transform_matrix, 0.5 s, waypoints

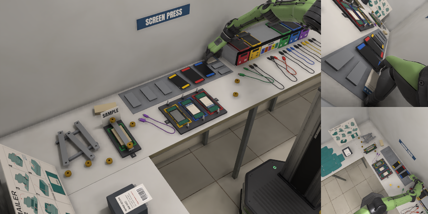R 82 -710 24, 0 -24 -97, 100 -2 1, 57, tips 15 -2 125, 15 95 126, 6 44 74, -10 40 66. Base. Camera 1139 428 1128, -37 -61 -70, -85 53 -1
matrix: 0.018 1.000 0.002 0.082 0.970 -0.017 -0.241 -0.710 -0.241 0.006 -0.970 0.024; gripper: 0.057; thumb: 0.015 -0.002 0.125; index: 0.015 0.095 0.126; middle: 0.006 0.044 0.074; ring: -0.010 0.040 0.066
base: 0.000 0.000 0.000

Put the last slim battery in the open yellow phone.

matrix: 0.019 1.000 0.001 0.081 0.969 -0.018 -0.248 -0.710 -0.248 0.006 -0.969 0.019; gripper: 0.051; thumb: 0.015 0.002 0.125; index: 0.015 0.091 0.126; middle: 0.006 0.044 0.075; ring: -0.010 0.040 0.067
